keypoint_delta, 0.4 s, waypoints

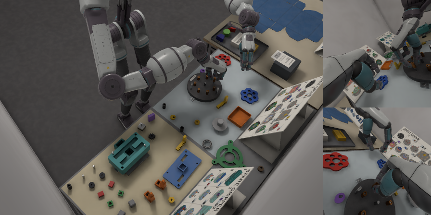R 322 1333 1085, 4 100 0, 98 -4 -20, 0, tips 22 43 153, 25 72 155, 8 56 79. L 469 1279 1130, -1 88 -48, 1 48 88, 30, tips 21 -33 153, 30 -83 155, 6 -83 155. Base. Camera 2249, 2 83 56, 100 -3 0

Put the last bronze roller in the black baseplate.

R500502500504500499496500501t502508498i501492498m500500500 L500500500500502504500498496t500501500i500500500m500500500 B500500500
